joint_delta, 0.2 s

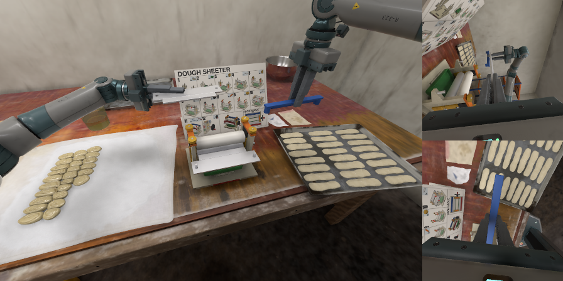R joints 117 41 -103 87 -70 96 -62, 643 -281 239, 0 0 -100, -96 -29 0, 19. L joints 76 46 -73 84 -14 60 7, 656 101 262, -9 -100 0, 0 0 100, 5. Torso joints 605. Base. Head 0 42. Camera 139 1 516, 74 0 -67, 0 -100 0

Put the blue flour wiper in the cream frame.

R499492502507503496515481 L506428493460485480502496 B500500500 E499500
